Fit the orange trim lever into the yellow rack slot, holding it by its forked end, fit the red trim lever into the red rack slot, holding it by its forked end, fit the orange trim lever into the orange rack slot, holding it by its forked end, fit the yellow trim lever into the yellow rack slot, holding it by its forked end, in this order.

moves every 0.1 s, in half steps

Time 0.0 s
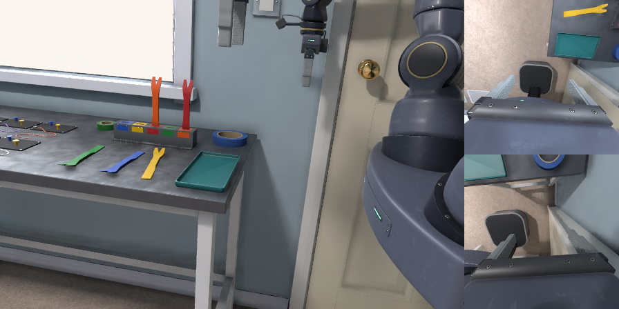C519 R558537506500600500518500598110e609437462 L505511412500600500519500598110e551442349

R502498499500500500492 L502498499
R484496500498500504500
R458492503498502510479
R428488507495504517500 L502500496
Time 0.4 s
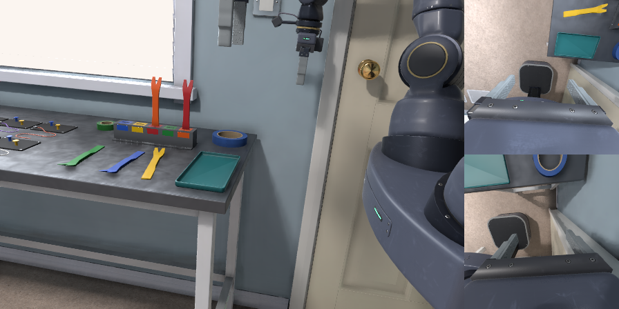C519 R553537507496600498519502598093e607438464 L505511412500600500519500598110e551442350

R408486510494504521476
R396486512493504523500
R389486512493504526490
R389486512493504526500
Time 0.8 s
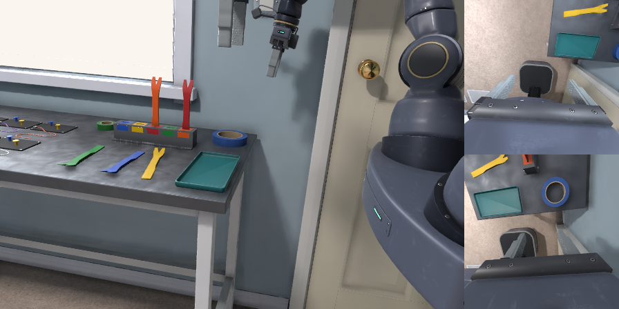C519 R531534510479598493521511597066e600441470 L505511412500600500519500598110e551442349

R388486514491504528491
R389488512493504526500
R388490514491504528493
R389490512490506526500
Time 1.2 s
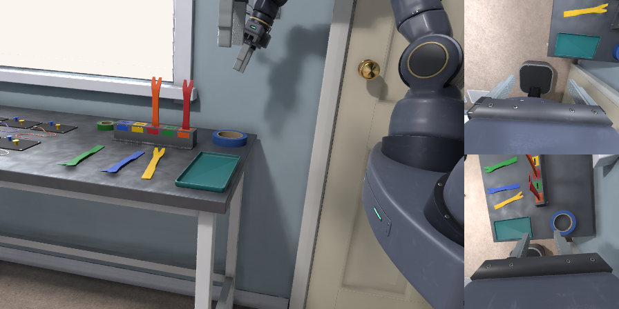C519 R507532513462592488521521596050e590446477 L505511412500600500519500598110e551442349

R389492515492506525494
R390492514493504526500
R388494514491504528496
R393494514491504528500
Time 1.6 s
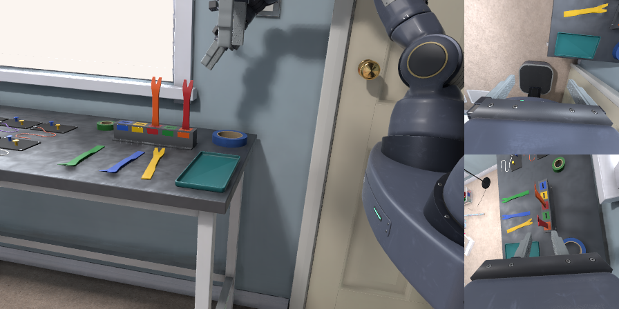C519 R484531516446583484519531593040e579455484 L505511412500600500519500598110e551441349

R395496513492504525500
R409496512494504521500
R431496507495504517500
R458496503497502513500
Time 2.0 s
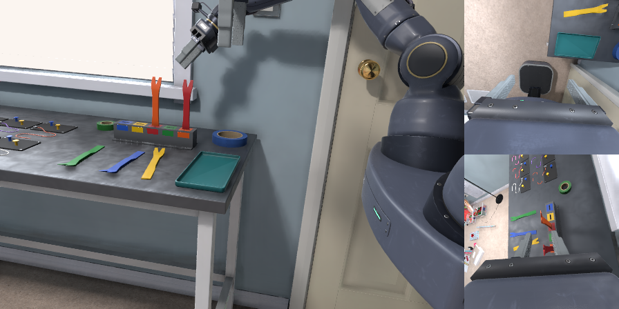C519 R467531519435574482517538591040e570465489 L505511412500600500519500598110e551441349

R484496500499502506497
R499498498
hold
hold
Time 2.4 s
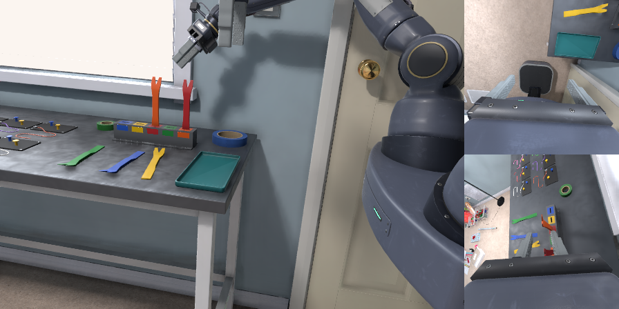C519 R466531519434573482517538591037e569467489 L505511412500600500519500598110e551441349

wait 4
R503496497
R505494496
hold
hold
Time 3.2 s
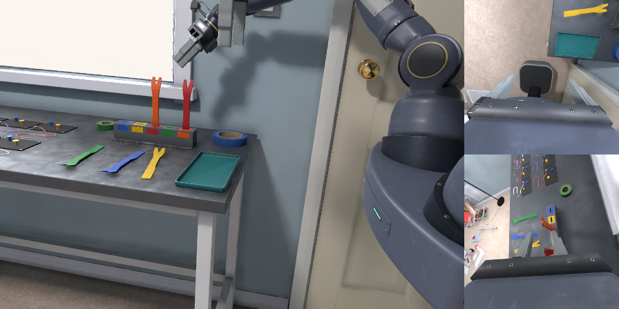C519 R466531518434573482517538591037e569466489 L505511412500600500519500598110e551441349

hold
R483514495501500504500
R467530494501502507500
R452542492502504509500
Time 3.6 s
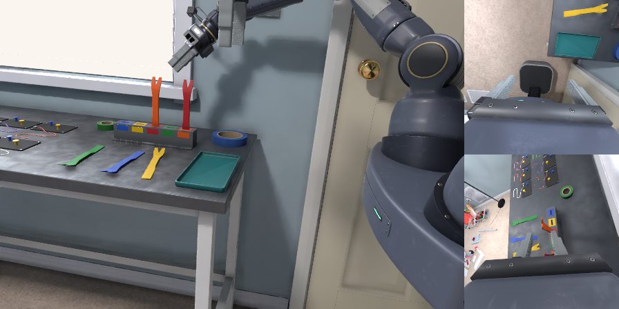C519 R461535518432571483517538591037e567469490 L505511412500600500519500598110e551441349

R452540492502504509500
R458536490502502506500
R468528492501502504500
R475522492
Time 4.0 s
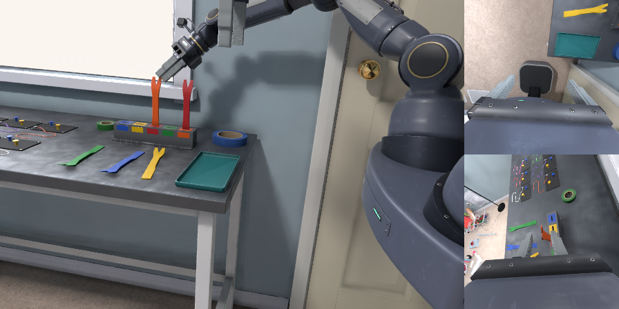C519 R453542517429569484517538591037e561476491 L505511412500600500519500598110e551441349

R479520494
R488512494
hold
hold
R503496497500500500463
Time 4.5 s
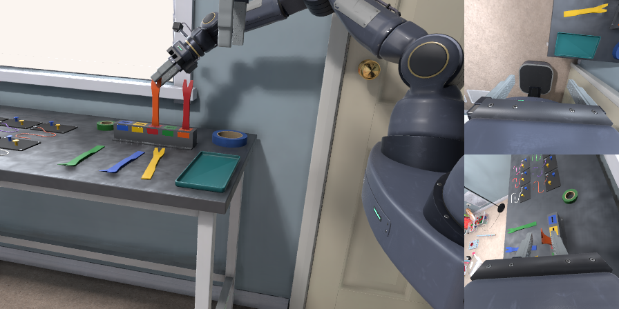C519 R451545516429568484517538591037e558479491 L505511412500600500519500598110e551441349

hold
hold
hold
hold
hold
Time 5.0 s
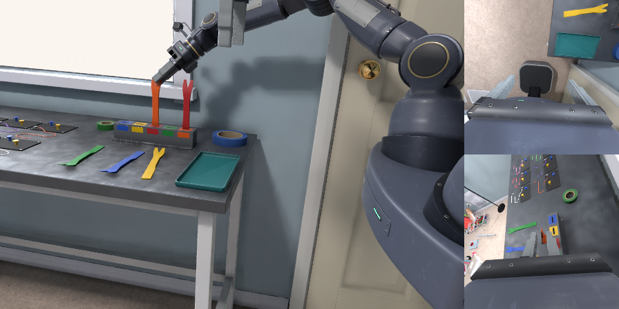C519 R451545516429569484517538591012e558479491 L505511412500600500519500598110e551441349

hold
hold
hold
hold
R500474497
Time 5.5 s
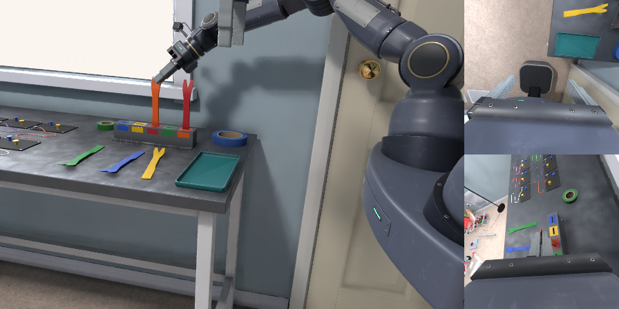C519 R451545516429569484517538591003e558479491 L505511412500600500519500598110e551441349

R500450497
R502432499
R497436497
R476454499503500500500
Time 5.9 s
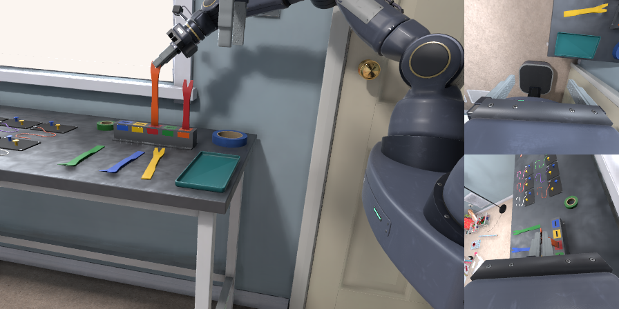C519 R450532516429569484517538591003e559474488 L505511412500600500519500598110e551441349

R452480501
R440496502
R448502503
R472500500
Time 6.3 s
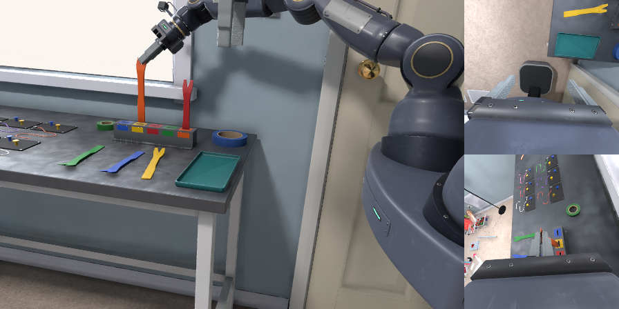C519 R439532517429569485517537591003e549484485 L505511412500600500519500598110e551441349

hold
hold
R503498497502500499500
hold
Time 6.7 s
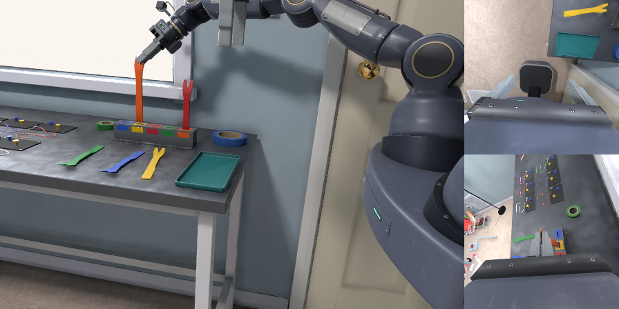C519 R438532517429569485517537591003e547486485 L505511412500600500519500598110e551441349

hold
hold
hold
R504500502
R505504503
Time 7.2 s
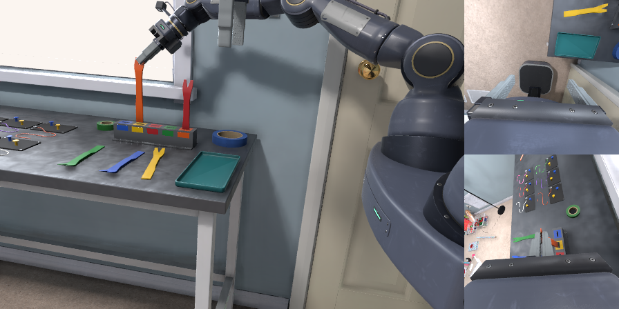C519 R439532518429569485517537591003e547487485 L505511412500600500519500598110e551441349

R505506503
R503504500
R503506497
R502510496
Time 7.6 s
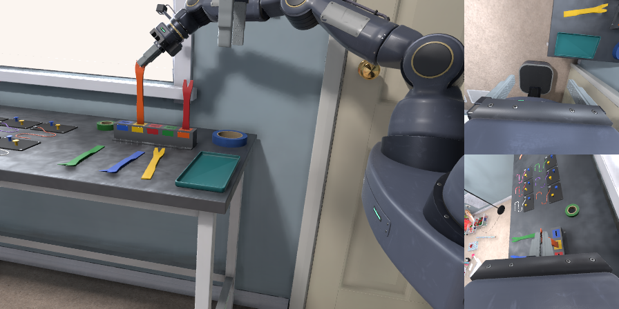C519 R439534518429569485517537591003e547488485 L505511412500600500519500598110e551441349

hold
hold
hold
R503514497
R503530497
